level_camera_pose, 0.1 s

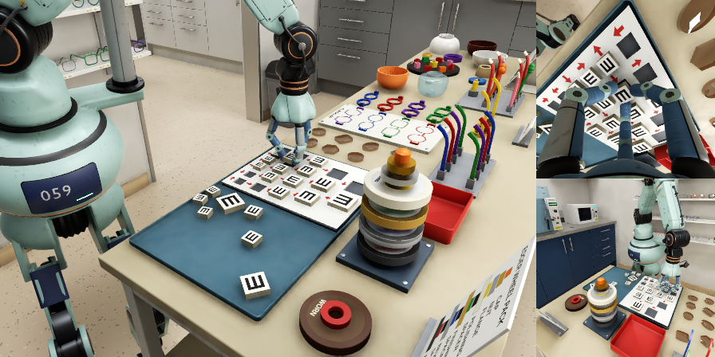R 48 449 834, -1 100 0, 97 0 -24, 24, tips 0 -21 147, 13 8 144, -20 11 146. Base. Camera 485, -1 52 85, 100 2 0
R512612459499600500597500476024t500500500i500500500m500500500 B500500500

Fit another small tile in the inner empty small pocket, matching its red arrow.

R512612459499600500598500480009t500509496i499499499m509489495
